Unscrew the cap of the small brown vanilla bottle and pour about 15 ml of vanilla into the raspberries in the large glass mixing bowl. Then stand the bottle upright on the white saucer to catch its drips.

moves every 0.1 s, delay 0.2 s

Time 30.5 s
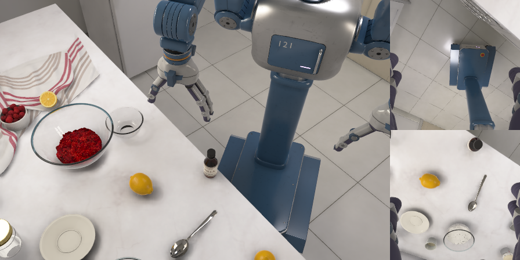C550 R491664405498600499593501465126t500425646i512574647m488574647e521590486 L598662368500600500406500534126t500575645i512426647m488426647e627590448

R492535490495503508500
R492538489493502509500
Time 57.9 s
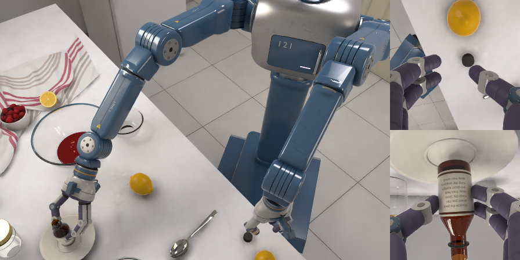C550 R414729358465560428589498455034t500475645i512525646m488527647e479651459 L546722355499600505406500467032t500525645i512476647m488476647e590635421

R509500513
hold
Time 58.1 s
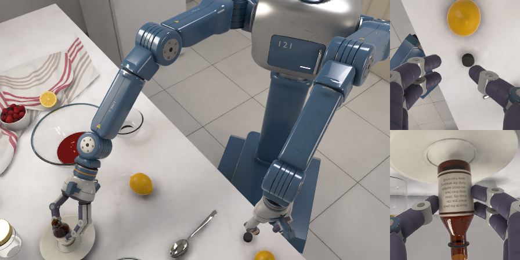C550 R414729358465560428589498455034t500475645i512525646m488527647e479651459 L546722355499600505406500467032t500525645i512476647m488476647e590635421

hold
hold
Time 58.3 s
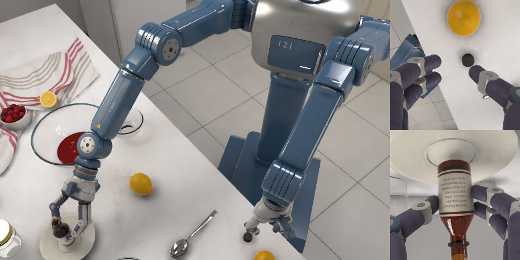C550 R414729358465560428589498455034t500475645i512525646m488527647e479651459 L546722355499600505406500467032t500525645i512476647m488476647e590635421

R510502513498499501500
R510504513496499501500
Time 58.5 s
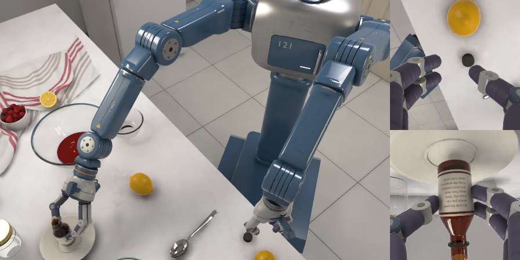C550 R414729358465560428589498455034t500475645i512525646m488527647e479651459 L546722355499600505406500467032t500525645i512476647m488476647e590635421

R509506513496500502500
R508505512497500502500
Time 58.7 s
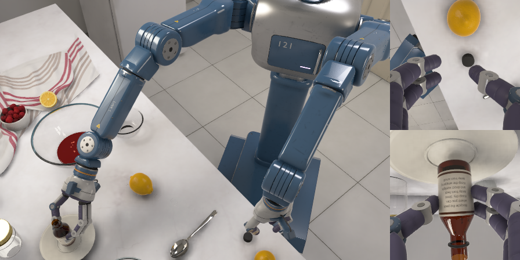C550 R415730358466559427590498456034t500475645i512525646m488527647e478651459 L546722355499600505406500467032t500525645i512476647m488476647e590635421

R509505511
R510505511
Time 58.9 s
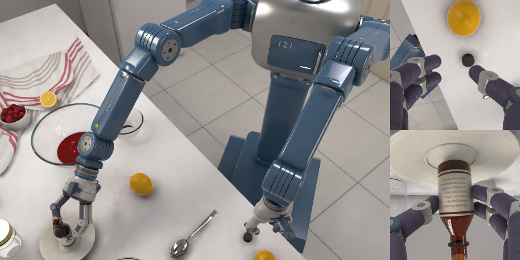C550 R414731358465557426590498456034t500475645i512525646m488527647e478652459 L546722355499600505406500467032t500525645i512476647m488476647e590635421

R510504511
R510498512 L506504510
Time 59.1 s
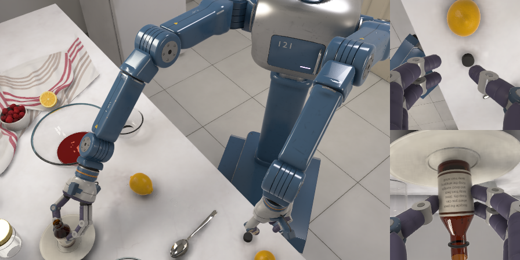C550 R414733358465557425590498456034t500475645i512525646m488527647e478653459 L546722355499600505406500467032t500525645i512476647m488476647e590635421

hold
hold
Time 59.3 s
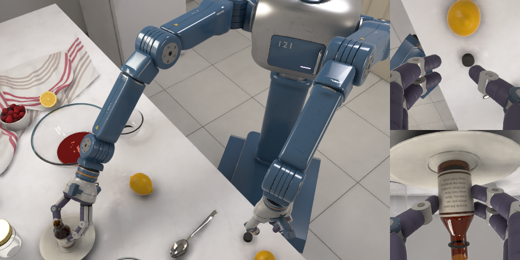C550 R414733358465556425590498456034t500475645i512525646m488527647e478653459 L546722355499600504406500467032t500525645i512476647m488476647e590635421

hold
hold
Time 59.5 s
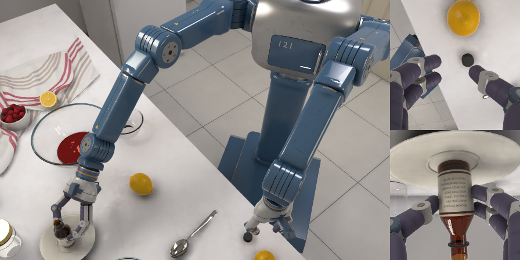C550 R414733358465557425590498456034t500475645i512525646m488527647e478653459 L546722355499600504406500467032t500525645i512476647m488476647e590635421

hold
R510499511t500519493i500484495m500483495
